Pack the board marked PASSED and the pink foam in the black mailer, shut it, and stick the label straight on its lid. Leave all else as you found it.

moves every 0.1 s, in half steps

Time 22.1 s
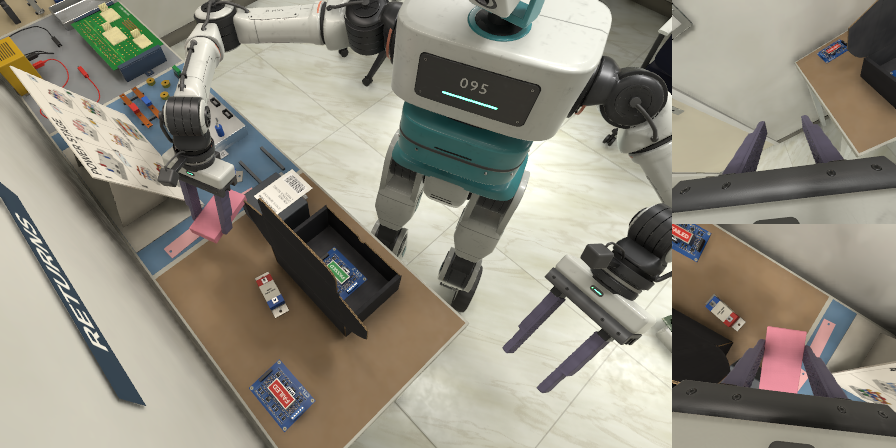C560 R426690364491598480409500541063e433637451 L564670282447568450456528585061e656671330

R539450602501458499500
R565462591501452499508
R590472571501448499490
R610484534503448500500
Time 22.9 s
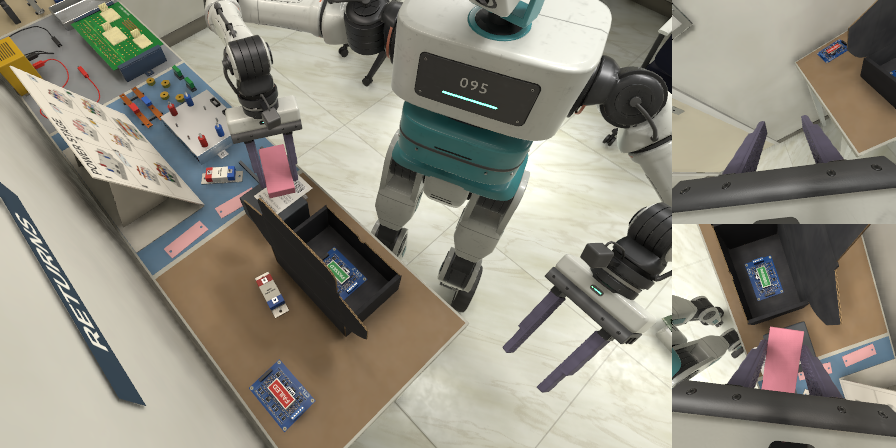C560 R465680378505598480404499471055e434633458 L564670282447568450456528585061e656671330

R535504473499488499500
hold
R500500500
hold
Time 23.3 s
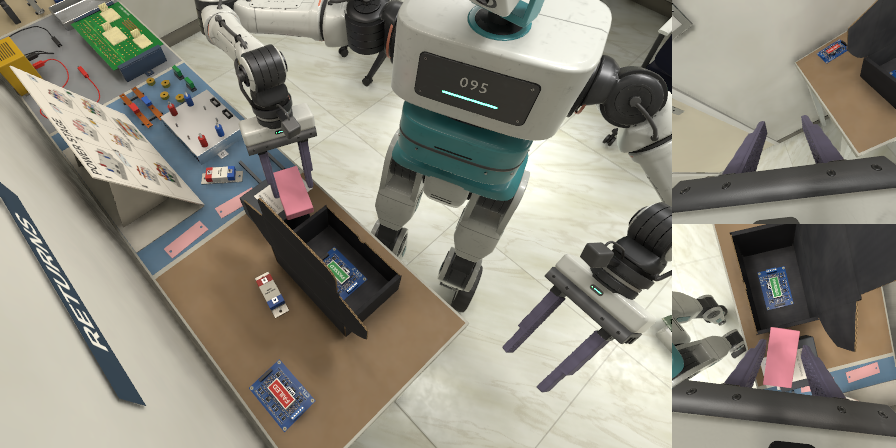C560 R470680374507598480406499466061e433634453 L564670282447568450456528585061e656671330

hold
hold
R496514513496500499524
R491530523492502497500
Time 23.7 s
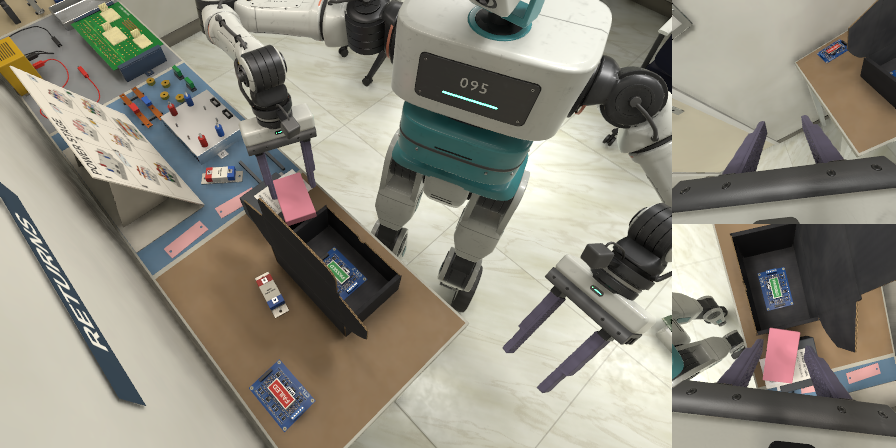C560 R469682375507597479406500466082e434634456 L564670281447568450456528585061e656671330

R490534530492502497500
R491534528492500497500
R494540514494500497500
R499544504
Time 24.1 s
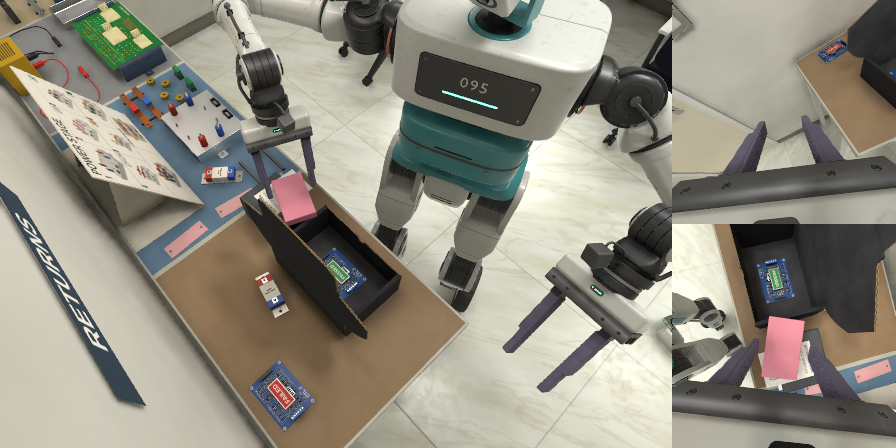C560 R468690380509596473406500467085e438632469 L564670282447568450456528585061e656671330

R500544500
R500540500
R500530500
R500518500
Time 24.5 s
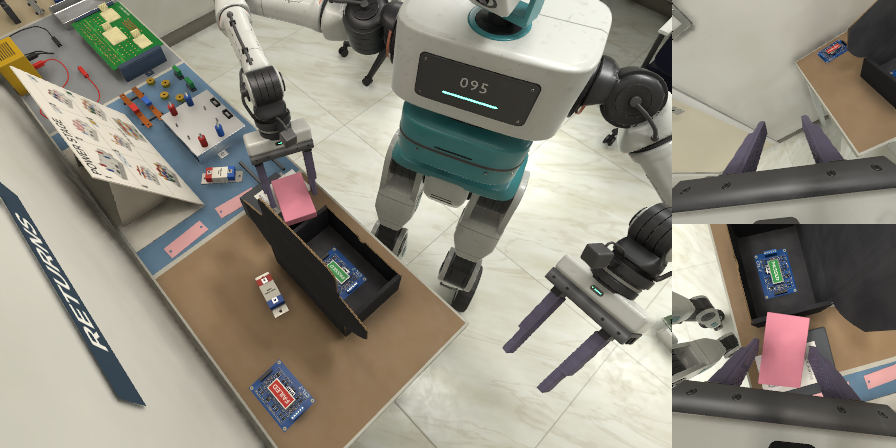C560 R467699380509596473406500467085e438632470 L564670282447568450456528585061e656671330

R500508500
hold
hold
R500500500500500500472
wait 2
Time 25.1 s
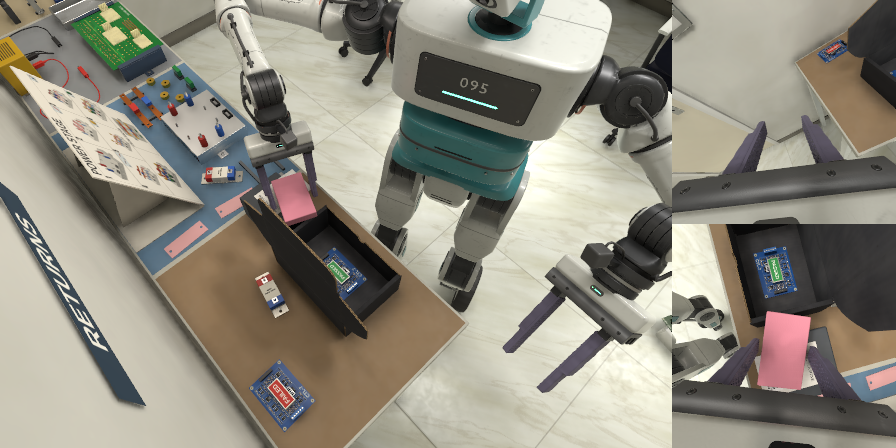C560 R467700380509596473405500467085e438632470 L564670282447568450456528585061e656671330

hold
hold
hold
hold
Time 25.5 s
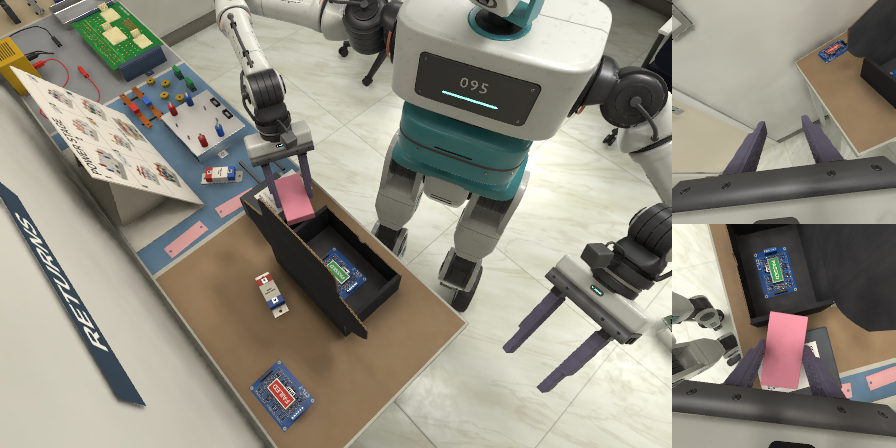C560 R468700380509596473406500467060e438632470 L564670282447568450456528585061e656671330

hold
hold
hold
R500462500
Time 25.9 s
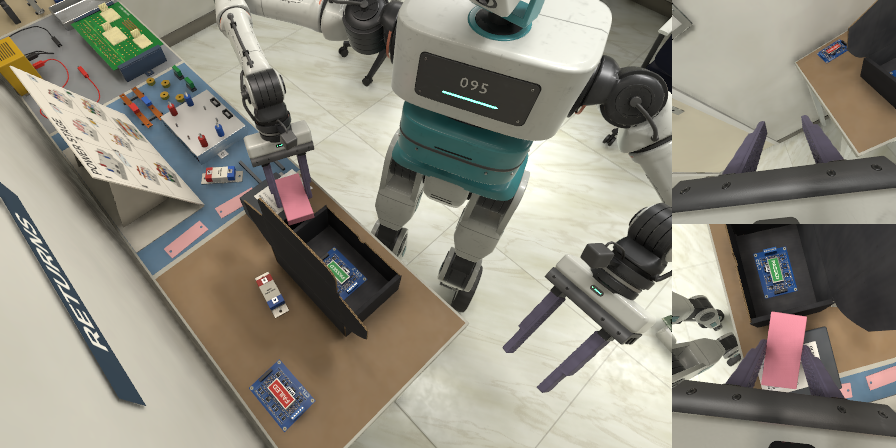C560 R468699380509596473405500467058e438632470 L564670282447568450456528585061e656671330

R503428494500498500500
R520434466501488501500
R541458434503480500500
R561490417503476500500e471530360
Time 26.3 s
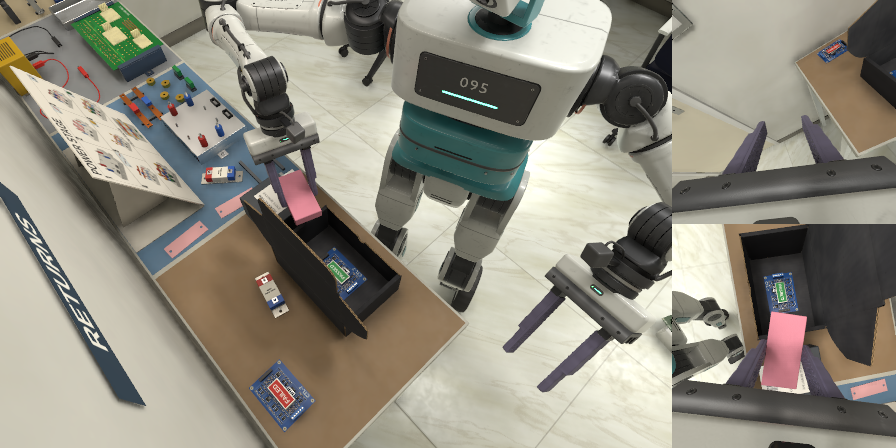C560 R474686370512596475409500458058e434635457 L564670282447568450456528585061e656671330

R578514414503474503500e483528353
R579518410503472503500
R568516404501474501500
R545522412501476501500
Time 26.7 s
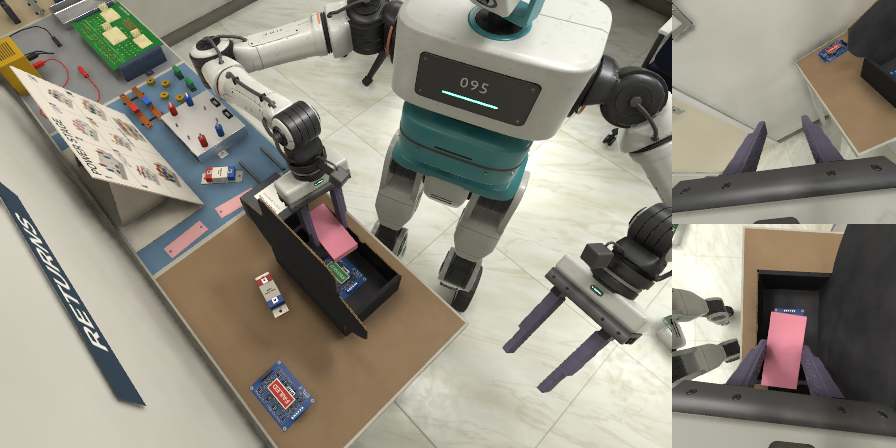C560 R489690350515597481420500440058e434641424 L564670282447568450456528585061e656671330

R524526428500478500500
R509518460499486499500
hold
R500500500
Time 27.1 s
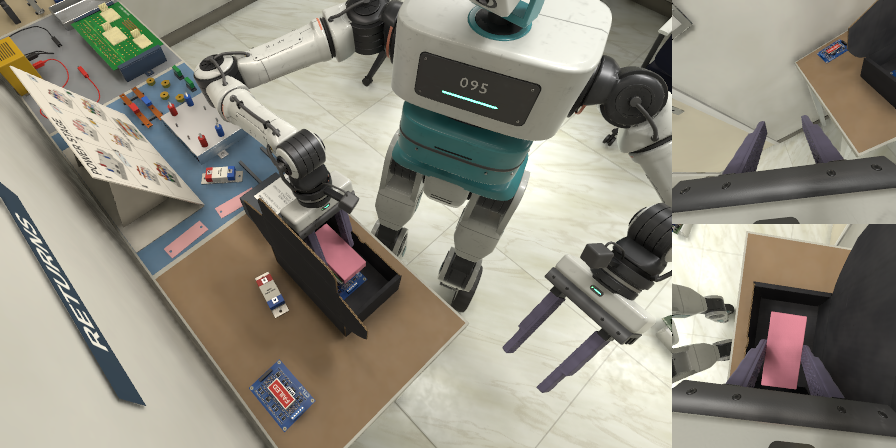C560 R491693343516597482425501434058e437644414 L564670282447568450456528585061e656671330

R500500500499500501500
hold
R500504500
R500522500
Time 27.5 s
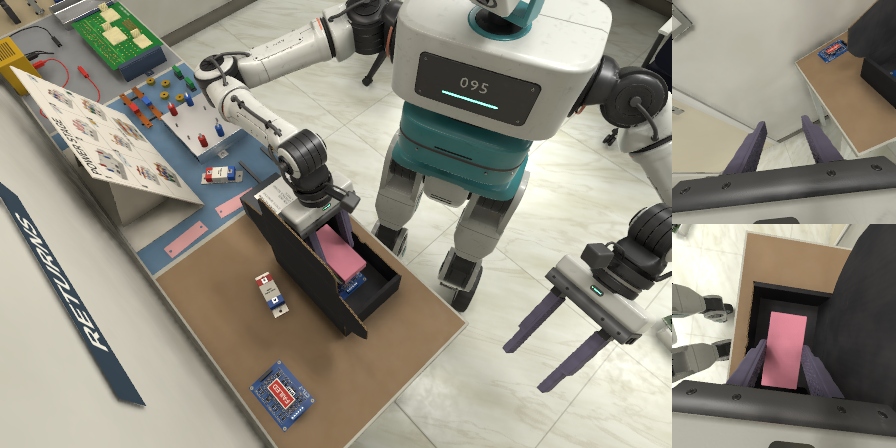C560 R491694343516597482425500434058e437644414 L564670282447568450456528585061e656671330

R500544500
R500560500
R500566500
R500560500
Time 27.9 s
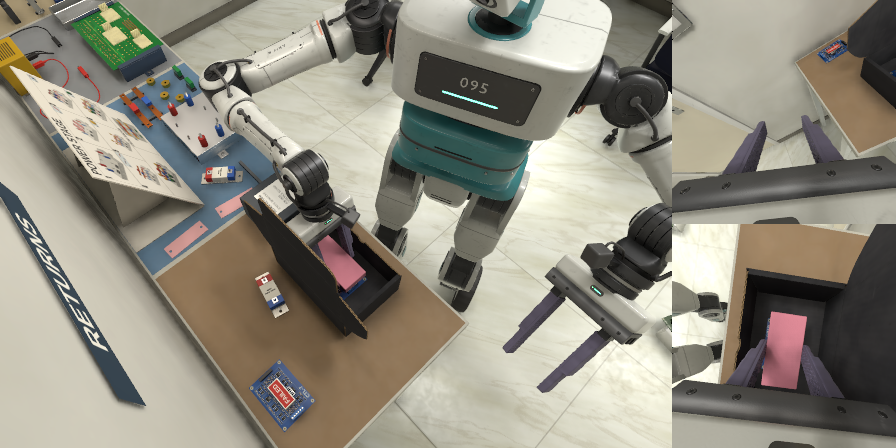C560 R491708343516597482425500434058e437649416 L564670282447568450456528585061e656671330

R500548500
R500534500
R500522500
R500512500
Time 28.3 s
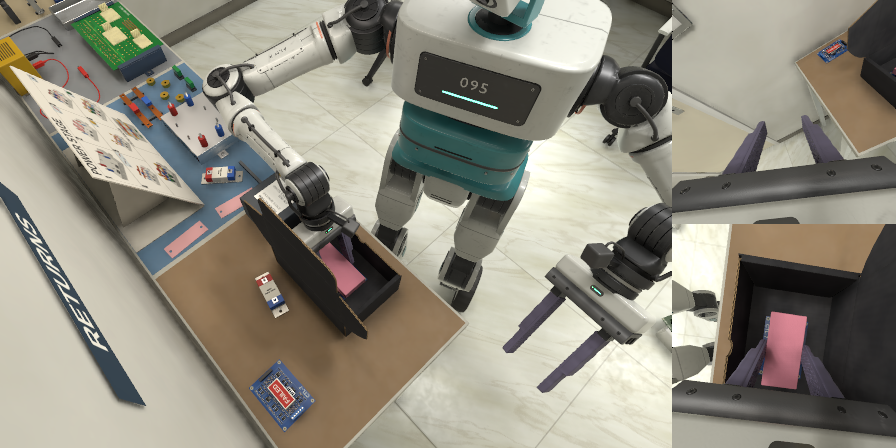C560 R491714343516597482425500434058e438652417 L564670282447568450456528585061e656671330

R500506500500500500526
hold
hold
R500498500
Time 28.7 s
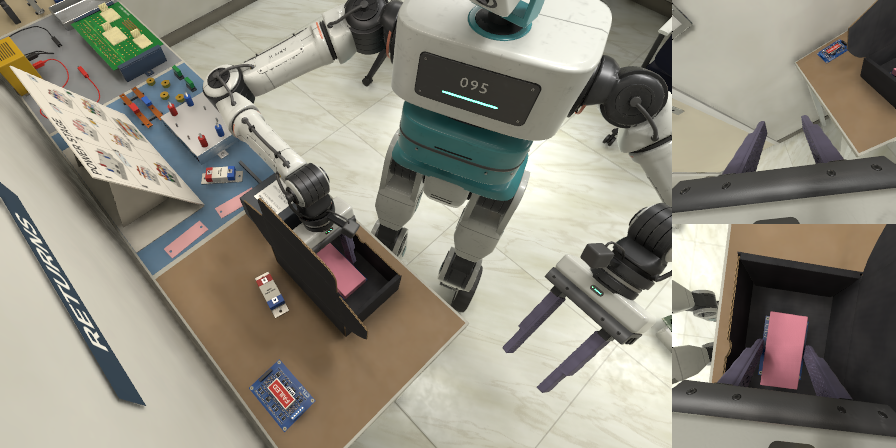C560 R491715343516597482425500434081e438653417 L564670282447568450456528585061e656671330

hold
hold
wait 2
R500480500e496484499
R500460500
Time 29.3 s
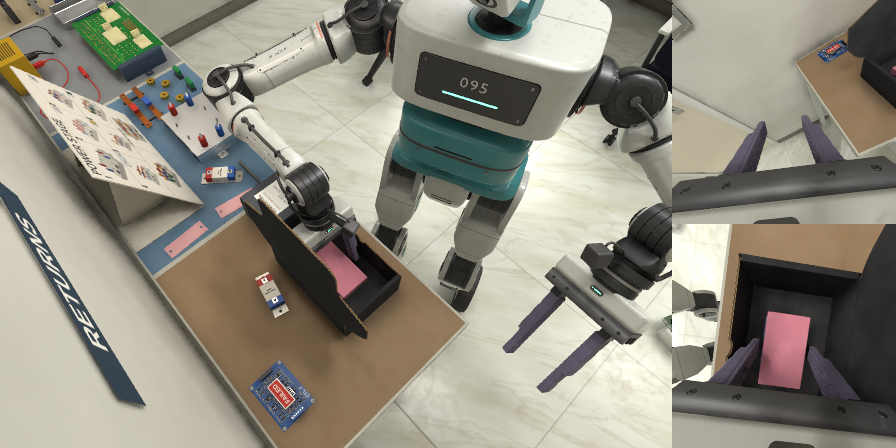C560 R491713343516597482425500434084e438651417 L564670282447568450456528585061e656671330

R500438500
R500424500
R500420500
R500428500
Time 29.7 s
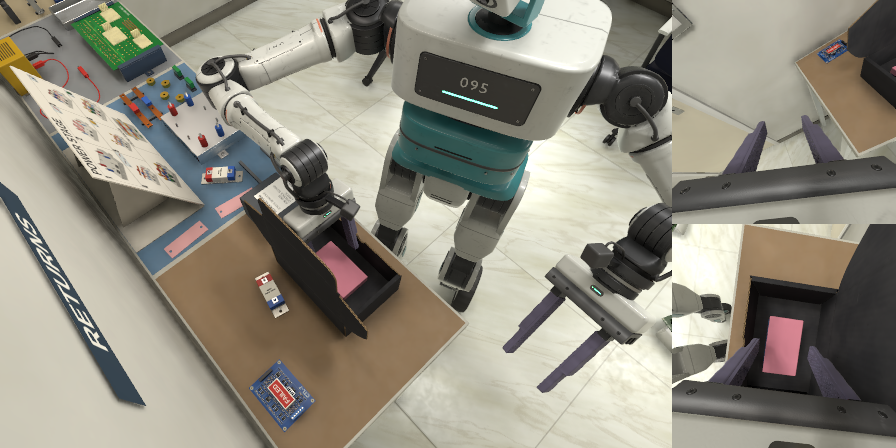C560 R491697343516597482425500434084e437645415 L564670282447568450456528585061e656671330

R500458500
R500486500
hold
hold
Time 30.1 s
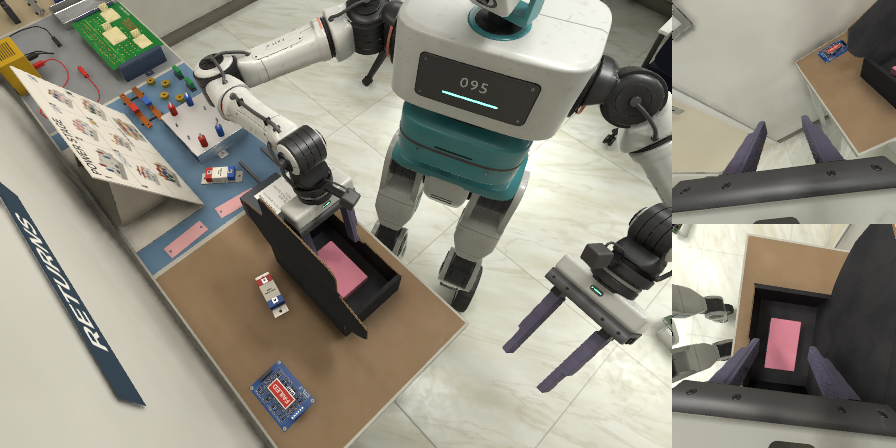C560 R491692343516597482425500434084e437643414 L564670282447568450456528585061e656671330

B499500499
B493500491
B480500475
L499498504 B467501458
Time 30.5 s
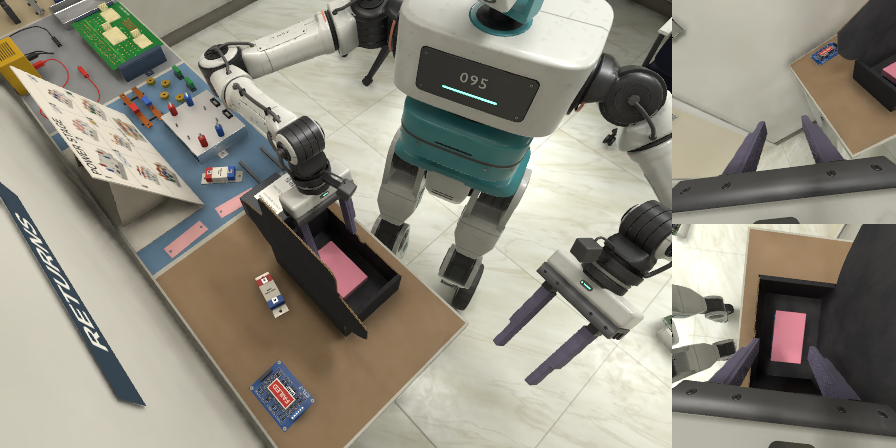C560 R490692352515597482422500438084e438643422 L559670286444569453460527588061e655671330

R500498506 B456502445
B450503438
R500500503 L500498500 B449503436
B452503439
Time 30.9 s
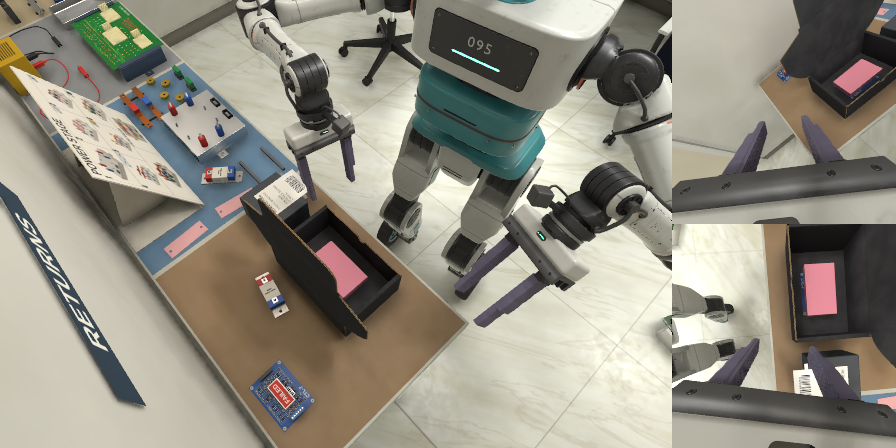C560 R490692387511597479412500453084e451643464 L545669310436568464478528593061e647671334

B459502448
B470501462
R500500496 B484501479
R498502495 L500504496
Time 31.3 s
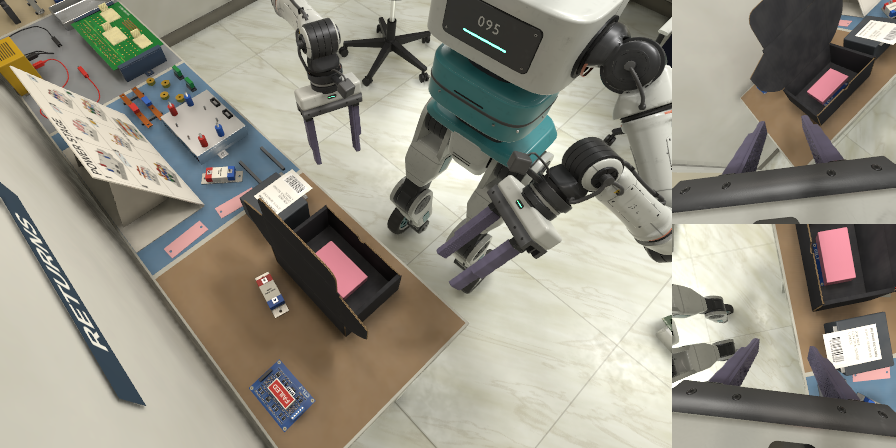C560 R492692405509597477407500463084e464643490 L540669323433568471487528595061e643671337

R498502495
L501502498
hold
hold
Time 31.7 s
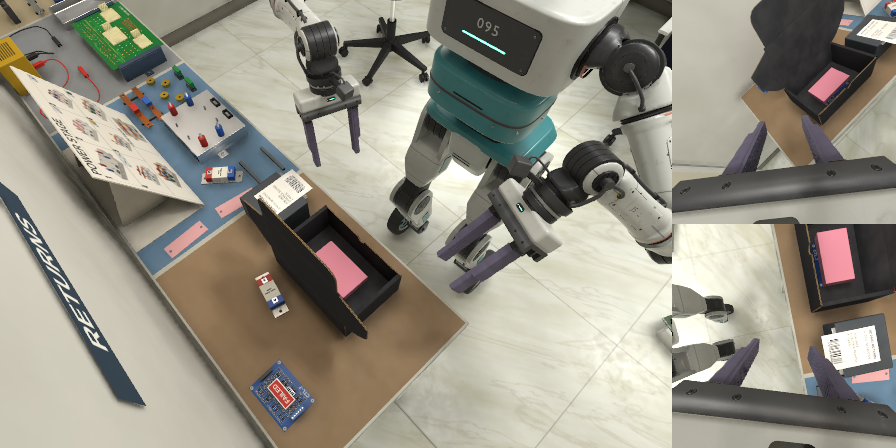C560 R492692404509597478407500462084e464643489 L540670322433568471487528595061e643671337

hold
R481470489497498501476 L482488487503518493500
R458440476495494502500 L462476473508536484500
R430442455490488502500 L451480459507542481500
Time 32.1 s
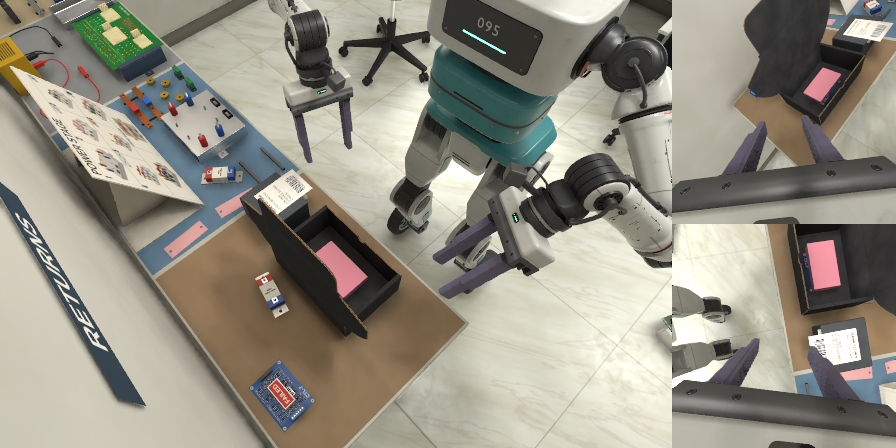C560 R486684400509596475409498459084e464640488 L535667318435574485506525597061e637667333

R410456437486484502500 L447492452504542482500
R407462422480482504500 L447496452503538484500
R411464413478480505500 L452498452501536485500
R413460414479480503500 L457498455500534487500
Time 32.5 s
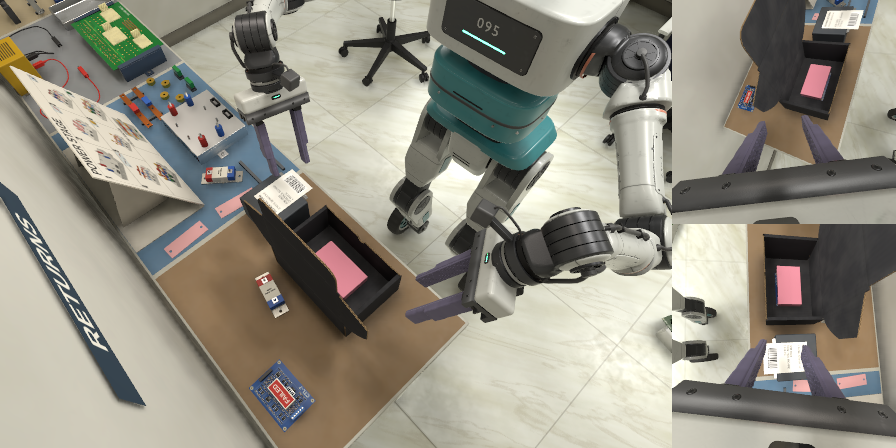C560 R466675383513592464416491447060e464639479 L524666308444582506537519591061e618658328

R413458418481484502500e509474435 L460500459498530486500
R420472431488490503500 L460504463498528486500
R432492447 L462510468495528487500
R461502470 L465522476494526488500
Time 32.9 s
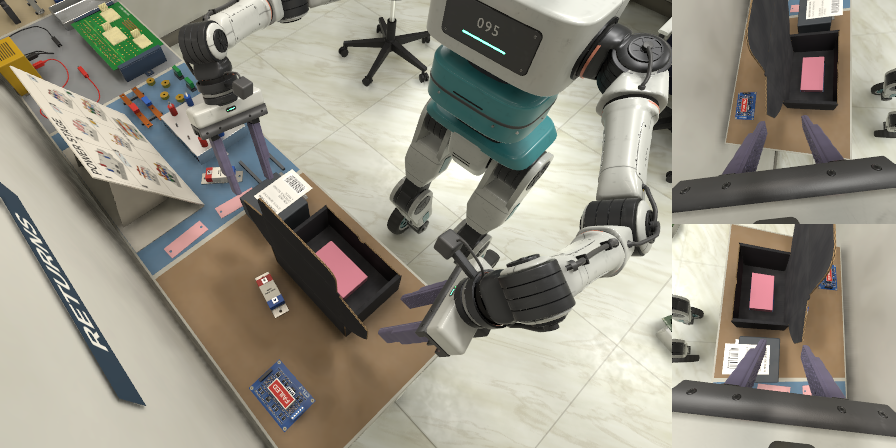C560 R450671370515590459420487442060e467634465 L515667300455588517559515579061e600644329

L469532485494524488500
R496500498 L483524494496514494500
L495510497496504498500
L502504496498500499500
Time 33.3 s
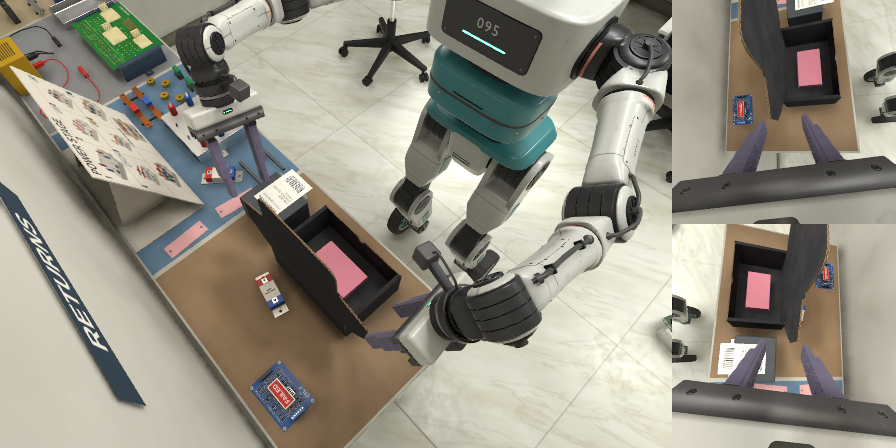C560 R450671369514590458420486442060e468633463 L512671299460590519567514573061e592638331

hold
hold
hold
hold
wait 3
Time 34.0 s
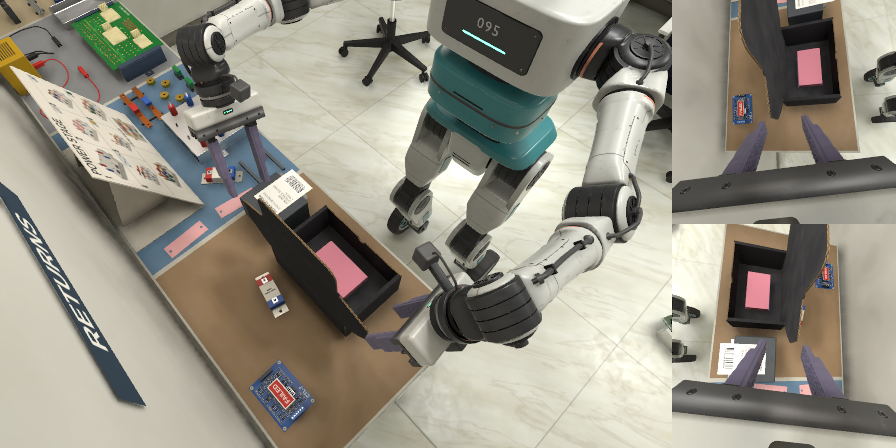C560 R450671369514590458419486442060e468633463 L512671299461590519567514573061e592638331

R505526489 L489526504
R509550478 L478552509
R510556474 L475558510
R508544479500500500460 L480544508500500500460
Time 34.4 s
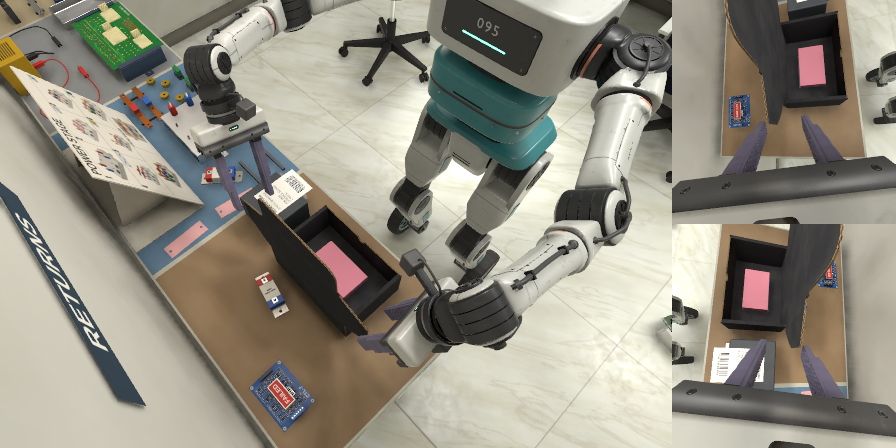C560 R451679365514590459419486442060e469637461 L508679301461590519567514573061e590643332

R506528487500500500460 L490526506500500500460
R503512495500500500460 L494512504500500500460
R501506498500500500460
R501502498500500500463
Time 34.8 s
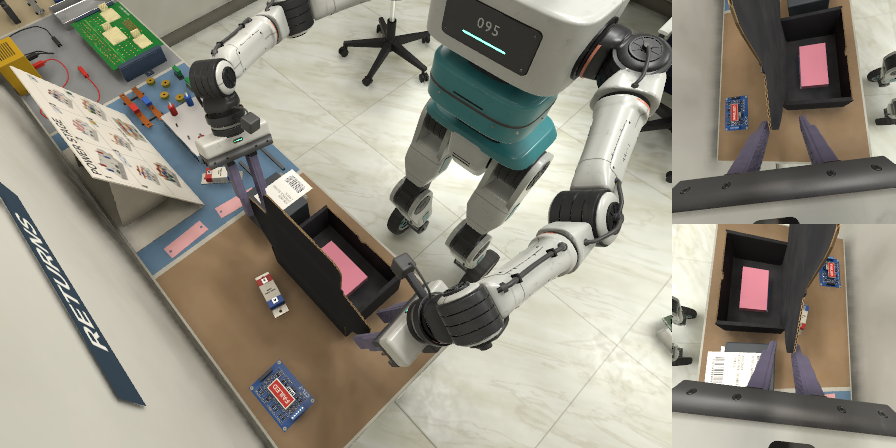C560 R452683364514590459419486442019e469639460 L507683302461590519567513573042e589644333

L500500500500500500460
L500500500500500500479
hold
hold
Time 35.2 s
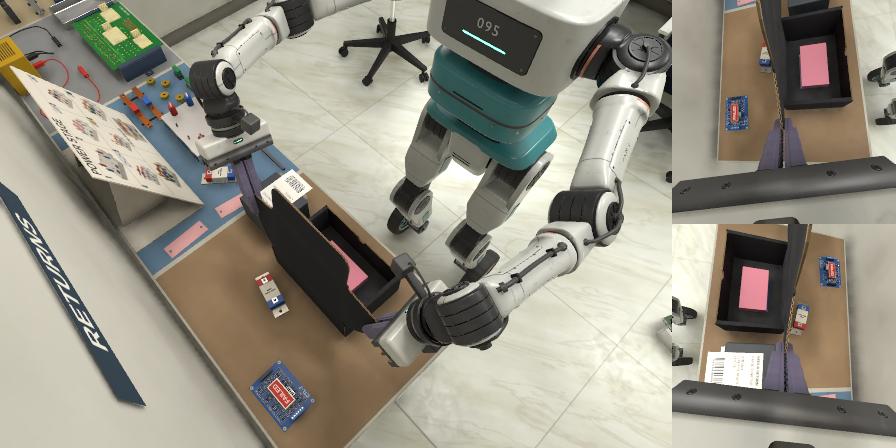C560 R452683364515590459420487442002e469639459 L507683302461590519567513573003e589644333

hold
hold
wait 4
R505500503498516499500 L506502505501484503500
R514502507496532498500 L510502511503468504500
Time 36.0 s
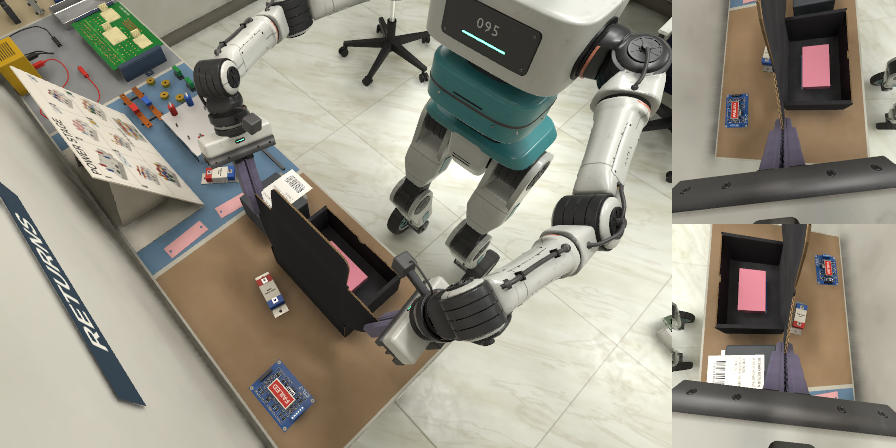C560 R453683364511589457415486449002e469640461 L507683302458589516560514579002e592647333

R522502510495544496500e485512550 L513504519505456504500
R526504510494550495500e486508547 L512504526505448504500
R530504508495556493500 L512506530506446505500
R532502507495558493500 L509504531507444503500
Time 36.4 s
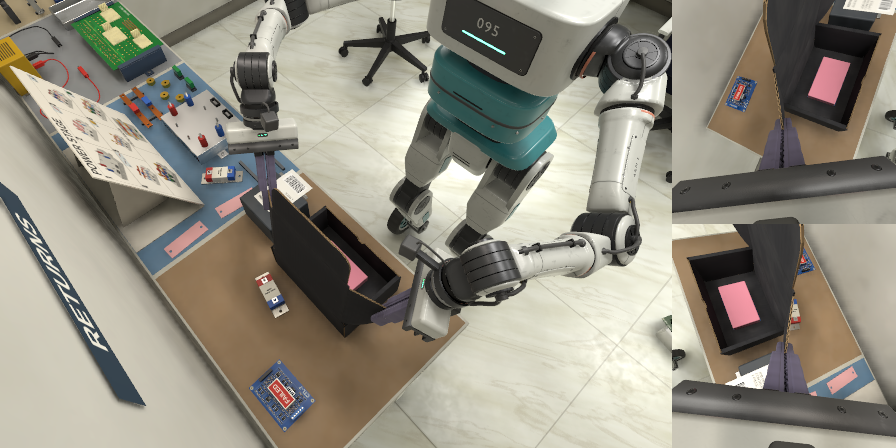C560 R458684366496587451402488487002e466642472 L510684308451587502525512596002e604659332

R532504502495558493500 L505504531507442503500
R532504498495558493500 L500504531507442503500
R532502493496558494500 L496504531507442503500
R531502491496558494500 L494504531506442505500
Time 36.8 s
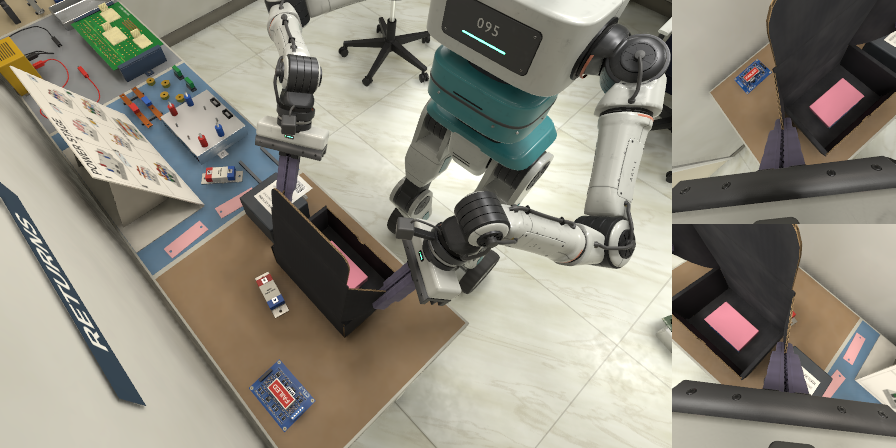C560 R465684365477585453405492532002e466644470 L510685315451585483479507598002e607666334

R528502487495558493500 L490502531506444505500
R529502485495556493500 L488502530506444505500
R526504484491552496500 L487504527505446509500
R525508485488548501500e521502452 L488508525501452512500
